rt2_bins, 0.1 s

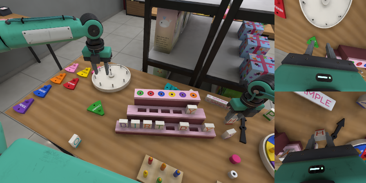R 577 -298 847, -1 0 -100, 33 -94 0, 37. L 550 336 985, 0 2 -100, 25 -97 -2, 42. Base. Camera 130 25 1391, 64 21 -74, 31 -95 0

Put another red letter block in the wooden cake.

0 129 128 130 128 128 128 189 128 128 128 128 128 128 158 128 128 128
